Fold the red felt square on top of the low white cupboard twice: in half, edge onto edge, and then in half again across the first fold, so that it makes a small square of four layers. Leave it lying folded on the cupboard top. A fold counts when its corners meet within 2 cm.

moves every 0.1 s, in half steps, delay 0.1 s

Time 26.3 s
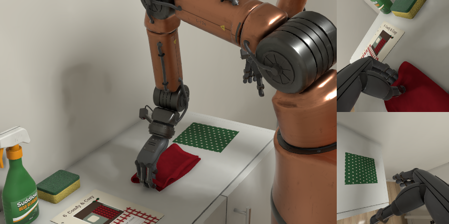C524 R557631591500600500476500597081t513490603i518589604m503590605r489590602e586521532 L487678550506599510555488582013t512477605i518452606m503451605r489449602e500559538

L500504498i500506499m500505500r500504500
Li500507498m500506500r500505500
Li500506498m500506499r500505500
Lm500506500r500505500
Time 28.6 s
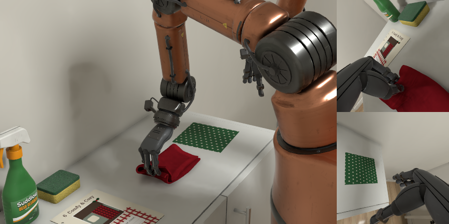C524 R557631591500600500476500597081t513490603i518589604m503590605r489590602e586521532 L489671552499600498556502583001t511473605i517459605m504459606r489462602e504557541

L500496500499500502500
hold
hold
L515474519487500507500
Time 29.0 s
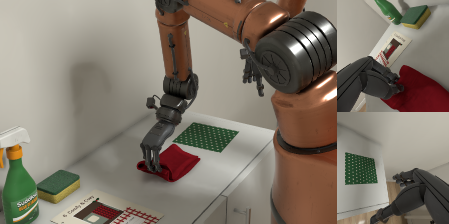C524 R556631591500600500476500597081t513490603i518589604m503590605r489590602e586521532 L489670552498600497556504583001t511473605i517459605m504459606r489462602e506557542

L529450542477500516500
L541450560477500516500
L547466565479500513500
L548492569481500513500
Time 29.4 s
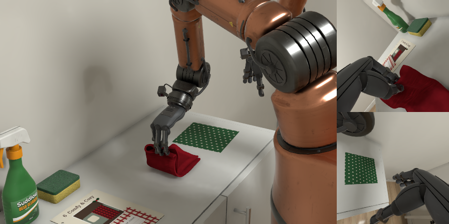C524 R557631591500600500476500597081t513490603i518589604m503590605r489590602e586521532 L495662562489598483554521581001t511473605i517459605m504459607r489462602e513558548

L545516567481500513500
L538530553488500509500
L528536538495500505500
L518534524
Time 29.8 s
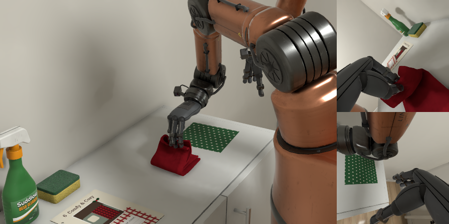C524 R557631591500600500476500597081t513490603i518589604m503590605r489590602e586521532 L503665575481594471552534578001t511473604i517459605m504459607r489462602e526573556

L512528514
L506514507
hold
L500500500
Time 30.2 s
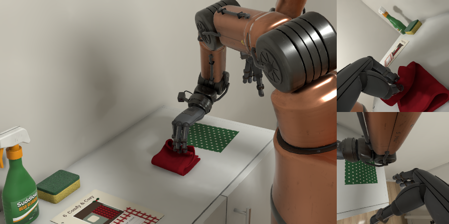C524 R557631591500600500476500597081t513490603i518589604m503590605r489590602e586521532 L505670578481594471552535578001t511473604i517459605m504459607r489462602e530582557

hold
L500498500
L500488500
L500478500
L505472505
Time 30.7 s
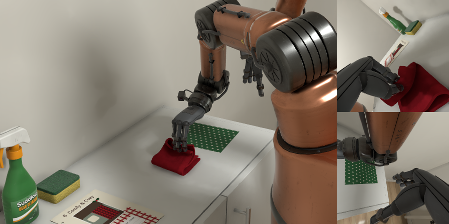C524 R557631591500600500476500597081t513490603i518589604m503590605r489590602e586521532 L505668578481594471552534578001t511473604i517459605m504459607r489462602e530581557

L509476512
L510498516
L510520514
L508526506
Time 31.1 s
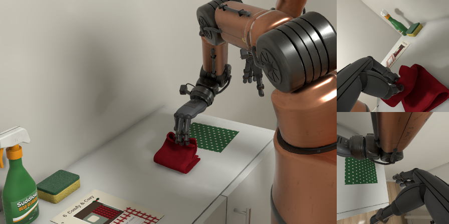C524 R557631591500600500476500597081t513490603i518589604m503590605r489590602e586521532 L507666580481594472552534578001t511473604i517459605m504459607r489462602e531579558

L503520503
L500510502
L500504500
hold
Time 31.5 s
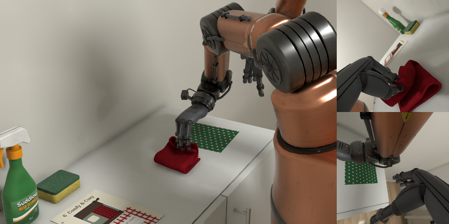C524 R557631591500600500476500597081t513490603i518589604m503590605r489590602e586521532 L508670581481594471552534578001t511473604i517459605m504459607r489462602e533585558

hold
L500498500r500499500
L502496501t502490498i501500500m499496500r499488503
L503496503t501517502i501473503m499471502r496467505
L503494505500500498500t502533500i500457500m500457499r499455501
L503490505503500497500t501540497i499461498r500463497
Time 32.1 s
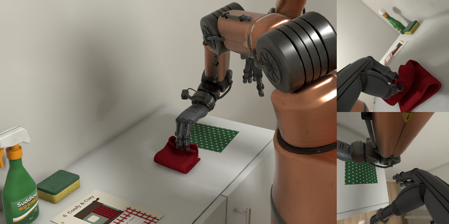C524 R557631591500600500476500597081t513490603i518589604m503590605r489590602e586521532 L508669582481594472552534578009t512473605i518452607m503450608r487449606e533585558

L503484503507500496500t500526496i499475495r503480496
L504478501511500493500t500511497i500490497m500490497r503491497
L502474501514500490500m500494499
L500468498514504488500t500501500
